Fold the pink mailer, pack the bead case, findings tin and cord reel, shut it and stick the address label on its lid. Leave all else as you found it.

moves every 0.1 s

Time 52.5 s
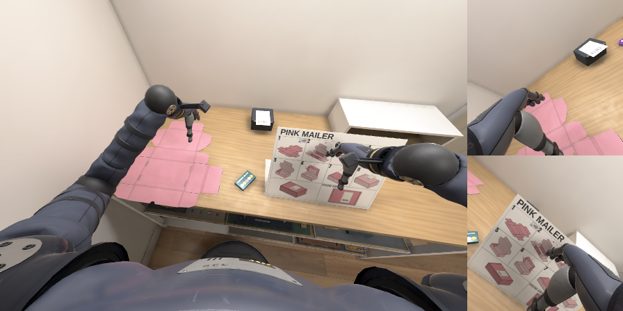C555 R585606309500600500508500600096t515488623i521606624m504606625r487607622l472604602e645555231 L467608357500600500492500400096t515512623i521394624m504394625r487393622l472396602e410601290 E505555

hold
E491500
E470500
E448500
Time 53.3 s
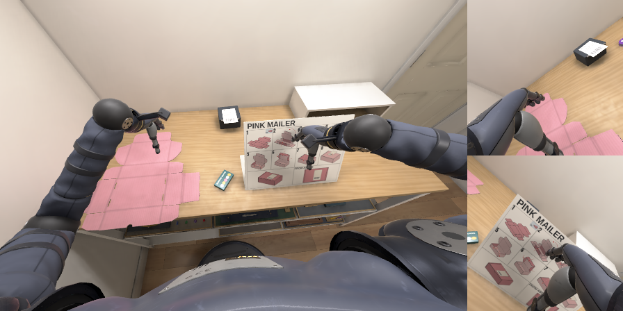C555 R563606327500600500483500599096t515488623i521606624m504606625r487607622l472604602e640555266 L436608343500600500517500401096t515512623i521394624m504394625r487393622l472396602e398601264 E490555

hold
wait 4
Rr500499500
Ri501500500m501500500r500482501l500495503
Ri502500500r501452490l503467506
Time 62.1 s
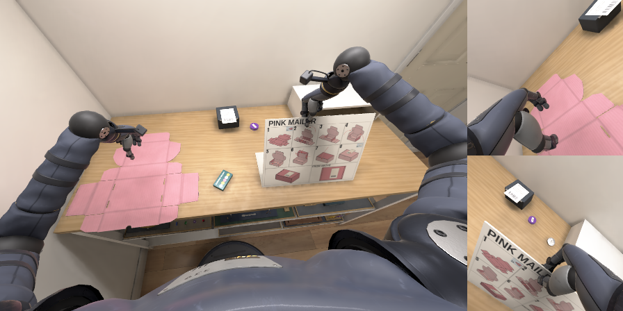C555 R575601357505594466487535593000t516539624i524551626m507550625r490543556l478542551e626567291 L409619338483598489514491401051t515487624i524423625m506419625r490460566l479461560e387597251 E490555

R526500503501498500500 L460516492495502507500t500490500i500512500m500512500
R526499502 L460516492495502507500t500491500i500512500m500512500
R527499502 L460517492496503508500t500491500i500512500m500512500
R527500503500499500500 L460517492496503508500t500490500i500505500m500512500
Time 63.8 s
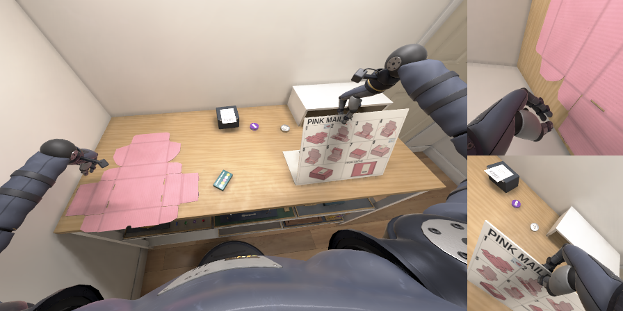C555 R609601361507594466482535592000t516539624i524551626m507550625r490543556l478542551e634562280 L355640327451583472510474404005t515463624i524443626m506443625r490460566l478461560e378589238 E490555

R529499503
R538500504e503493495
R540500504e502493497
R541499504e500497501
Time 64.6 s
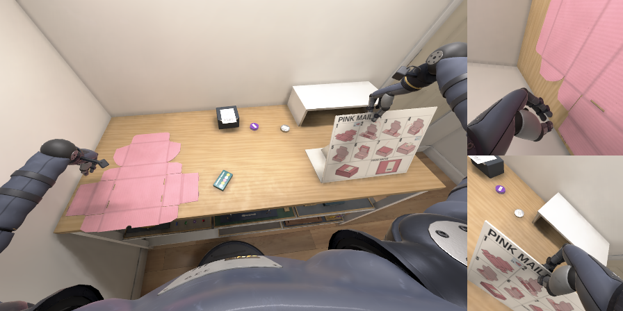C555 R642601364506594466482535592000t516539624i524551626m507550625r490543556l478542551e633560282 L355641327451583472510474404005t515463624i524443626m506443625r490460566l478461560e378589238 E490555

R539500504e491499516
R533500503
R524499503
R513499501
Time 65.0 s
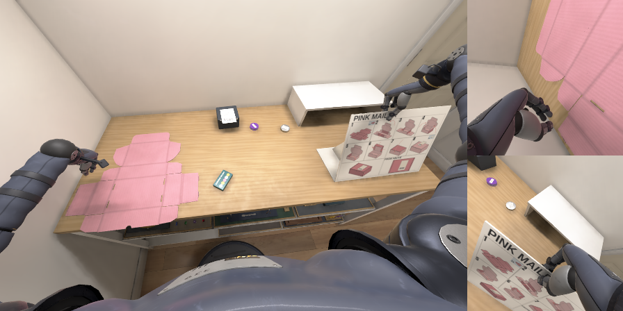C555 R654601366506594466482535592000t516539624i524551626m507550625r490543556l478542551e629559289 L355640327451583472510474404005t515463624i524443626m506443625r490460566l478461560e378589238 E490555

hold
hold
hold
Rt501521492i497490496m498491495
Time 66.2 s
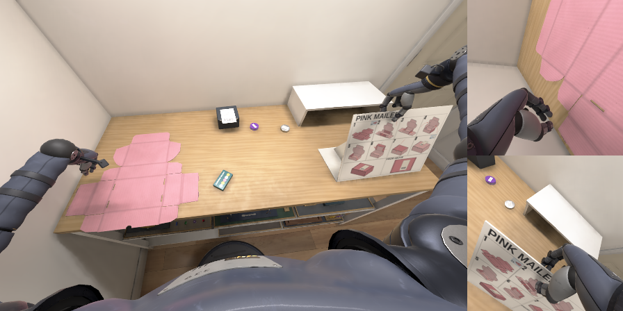C555 R657601366507594466482534592030t516523624i524568626m507568625r490541559l478540553e629559290 L355640327451583472510474404005t515463624i524443626m506443625r490460566l478461560e378589238 E490555

Rt499480500i499521499m500521500r500500502
Rt499489500r500500502
Rt500496500r500500502l500500503
Rt500499500
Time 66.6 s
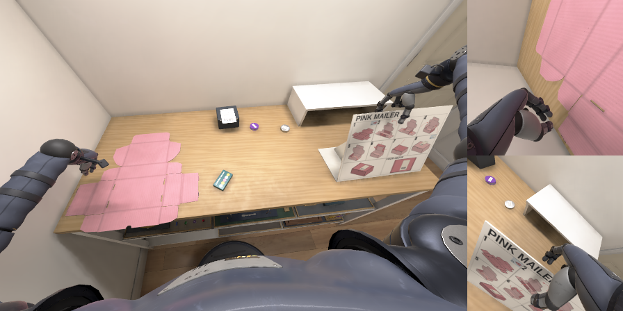C555 R657601366507594466482534592069t515504624i523588625m507589625r490541563l478539558e628559290 L355640327451583472510474404005t515463624i524443626m506443625r490460566l478461560e378589238 E490555

Rr500500502
R500497501r500500502
R499491503r500500502
R494481506
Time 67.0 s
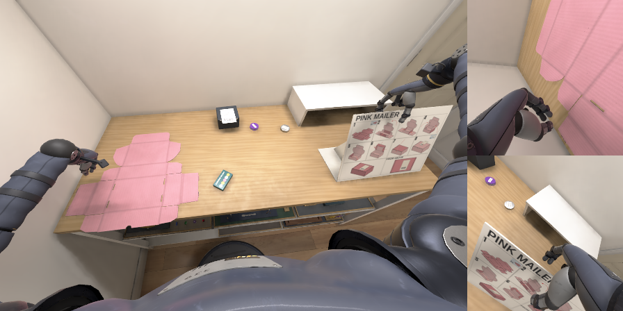C555 R656599366507594466482534592070t515504624i523589625m507589625r490541565l478539560e628558291 L355640327451583472510474404005t515463624i524443626m506443625r490460566l478461560e378589238 E490555

R486467509501499500500
R473464508502498501500
R460474500503497501500
R452487491504497501500
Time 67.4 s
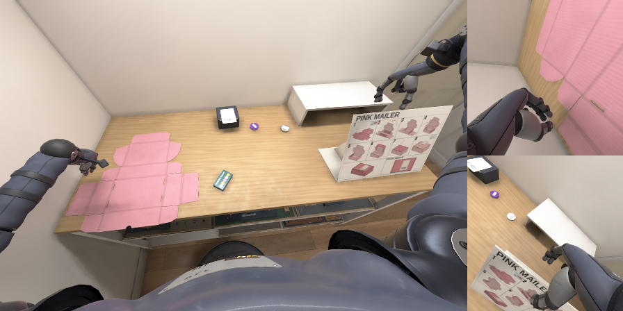C555 R646587369507595469479531593070t515504624i523589625m507589625r490541565l478539560e629556290 L355641327451583472510473404005t515463624i524443626m506443625r490460566l478461560e378589238 E490555

R449495486505496502500
R448497485505496502500e516498472
R447498486504496503500
R447498486504495503500
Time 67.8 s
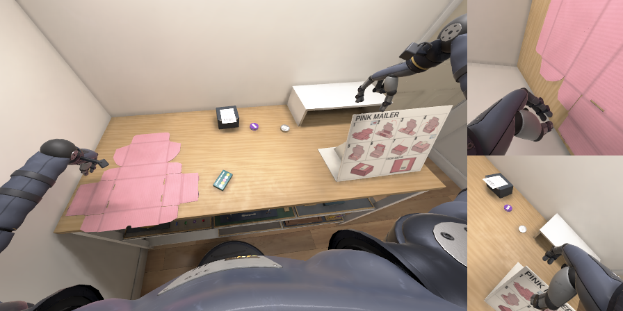C555 R626585364508597476474525593070t515504624i523589625m507589625r490541565l478539560e635557279 L355640327451583472510474404005t515463624i524443626m506443625r490460566l478461560e378589238 E490555

R447498487505495502500
R448498486505496502500
R449500485504496503500
R450504485504495503500
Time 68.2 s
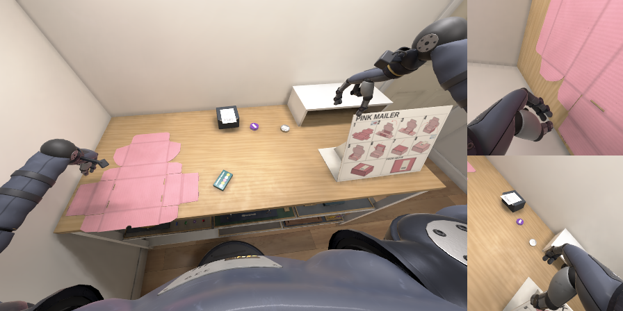C555 R603584358507598483467518593070t515504624i523589625m507589625r490541565l478539560e637556274 L355640327451583472510474404005t515463624i524443626m506443625r490460566l478461560e378589238 E490555

R450510484503493502500
R452516483502492502500
R455521482502491502500
R457524481502491502500
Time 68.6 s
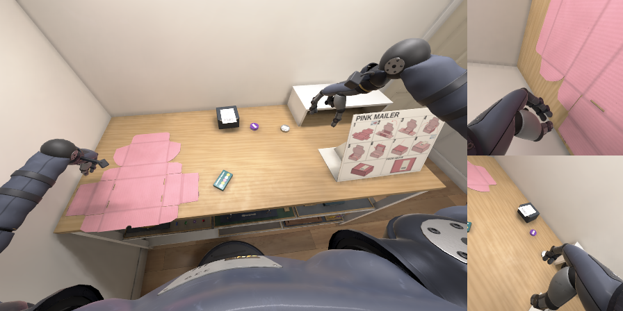C555 R582589352506599488457513590070t515504624i523589625m507589625r490541565l478539560e637557274 L355640327451583472510474404005t515463624i524443626m506443625r490460566l478461560e378589238 E490555

R457524480501491502500
R457524481501491502500
R456525481501491502500e494511511
R456525481502490502500
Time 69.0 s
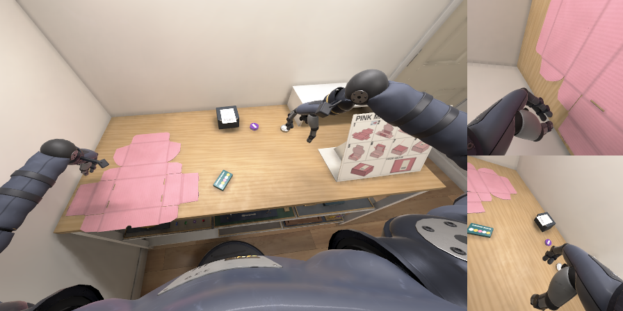C555 R561601342505600491444510582070t515504624i523589625m507589625r490541565l478539560e635562277 L355640327451583472510474404005t515463624i524443626m506443625r490460566l478461560e378589238 E490555

R457524481502490502500
R458525481501491501500
R457525481501491501500
R456525481502491502500
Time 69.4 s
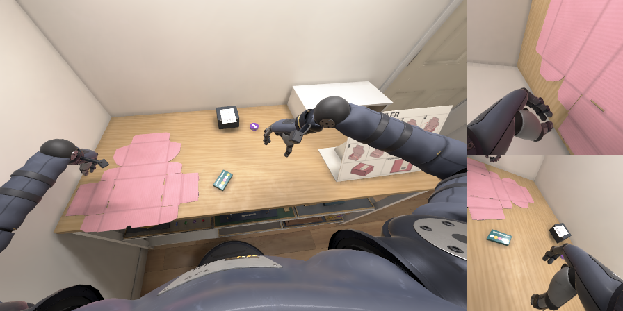C555 R542612334504600494432507573070t515504624i523589625m507589625r490541565l478539560e629571285 L355640327451583472510474404005t515463624i524443626m506443625r490460566l478461560e378589238 E490555

R457525481502491502500
R457524481502491502500
R457524481501491501500
R457524481501491501500
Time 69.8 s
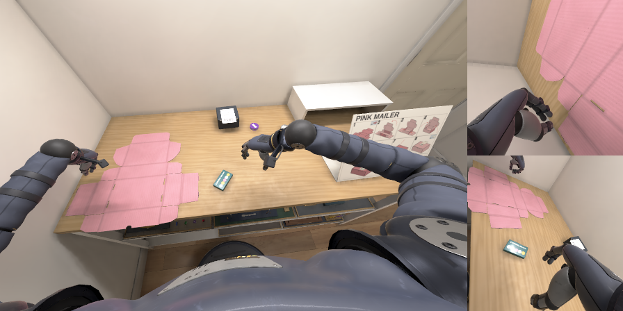C555 R526621327502600497424504565070t515504624i523589625m507589625r490541565l478539560e619584292 L355640327451583472510474404005t515463624i524443626m506443625r490460566l478461560e378589238 E490555

R457525481502490502500
R458527484502491502500
R459530489501492501500
R463533500501494501500e469521508
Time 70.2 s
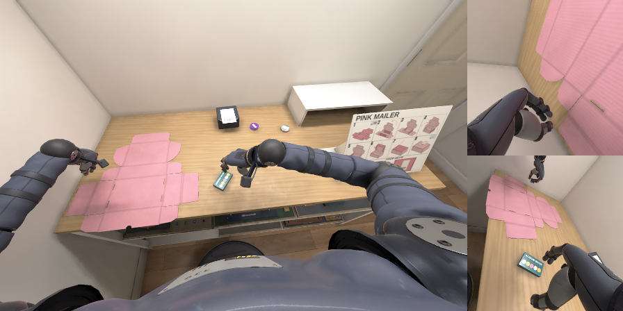C555 R507633320501600499416501554070t515504624i523589625m507589625r490541565l478539560e605597296 L355640327451583472510474404005t515463624i524443626m506443625r490460566l478461560e378589238 E490555

R470537514
R481530517
R492515509
hold
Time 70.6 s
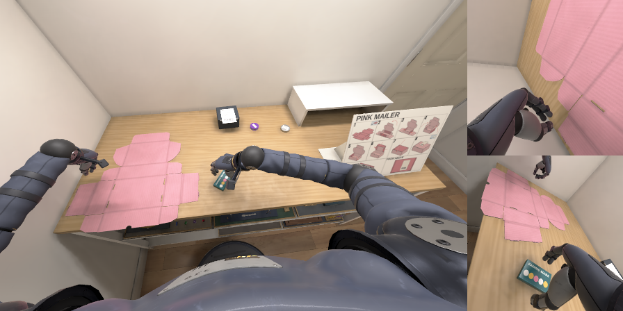C555 R496646324500600499414501551070t515504624i523589625m507589625r490541565l478539560e596602298 L355641327451583472510473404005t515463624i524443626m506443625r490460566l478461560e378589238 E490555

hold
hold
R497511506 L500500500
R494522510
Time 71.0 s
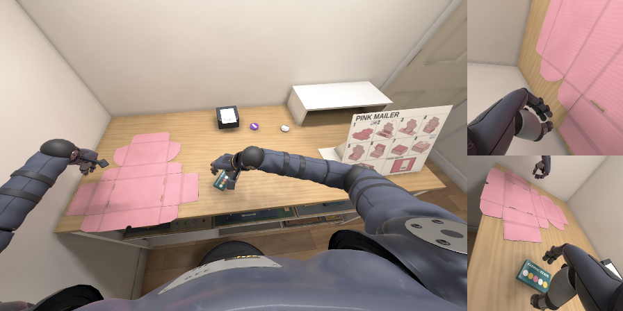C555 R495648325500600500414500551070t515504624i523589625m507589625r490541565l478539560e595603298 L355640327451583472510474404005t515463624i524443626m506443625r490460566l478461560e378589238 E490555

R495528507
R498526503
R500517501
hold
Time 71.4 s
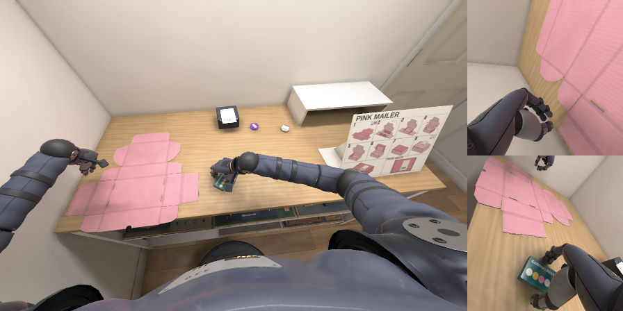C555 R494658327500600500414500551070t515504624i523589625m507589625r490541565l478539560e593606296 L355640327451583472510474404005t515463624i524443626m506443625r490460566l478461560e378589238 E490555

hold
hold
Rt500506500i500494500m500495500
hold
Ri500494500m500495500
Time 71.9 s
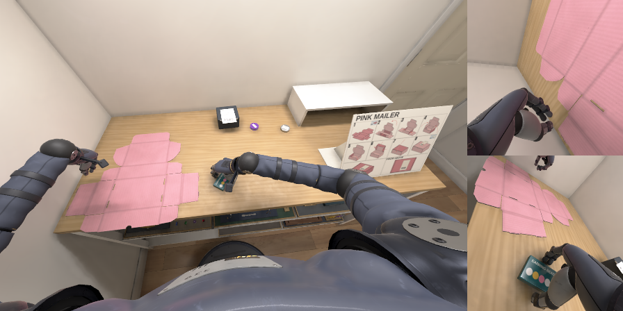C555 R494658327500600500414500551062t515508624i523585625m507586625r490541565l478539560e593606296 L355640327451583472510474404005t515463624i524443626m506443625r490460566l478461560e378589238 E490555

Rt500505500i500495500m500495500
Rt500505500i500495500m500495500
Ri500495500m500495500
Rt500504500i500495500m500495500
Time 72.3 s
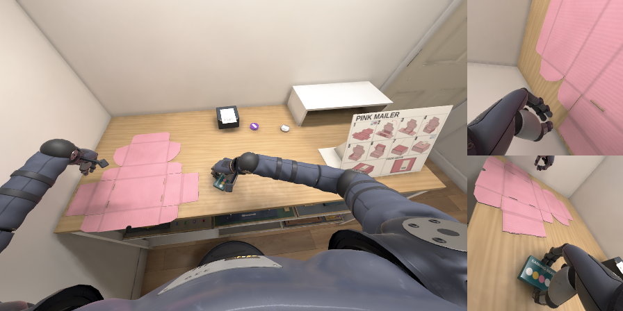C555 R494658327500600500414500551052t515513624i523580625m507581625r490541565l478539560e593606296 L355640327451583472510474404005t515463624i524443626m506443625r490460566l478461560e378589238 E490555

Rt500504500i500495500m500495500
Rt500499500i500501500m500495500
Rt501509499i500497499m499497499l501500499
Rt501520497i499492499m499493498r500500497l501500497
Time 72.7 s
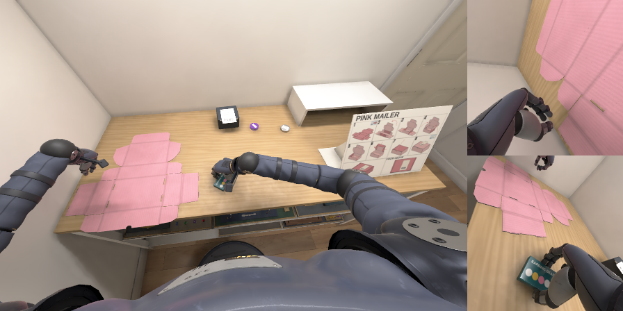C555 R494658327500600500414500551049t515514624i523577625m506577625r490541565l479539559e593606296 L355640327451583472510474404005t515463624i524443626m506443625r490460566l478461560e378589238 E490555

Rt502529494i499487498m499490497
Rt502526495m500489497
Rt502526495i499486498m500487497r500500497l501501497
hold
Rr500500497
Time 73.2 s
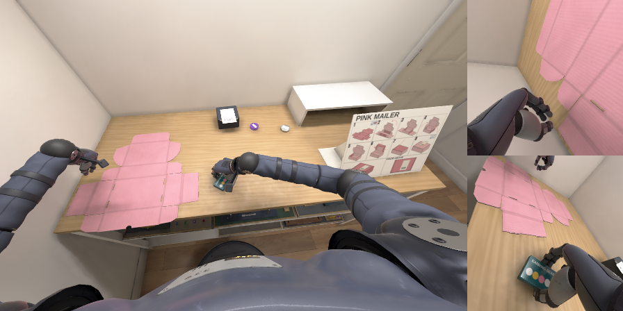C555 R494658327500600500414500551046t515516624i523577625m506577625r490541562l479539556e593606296 L355640327451583472510474404005t515463624i524443626m506443625r490460566l478461560e378589238 E490555

Rr500500497l500500498
R502490502
R507472505500502500500r500501497l500500498
R517467514500505500500
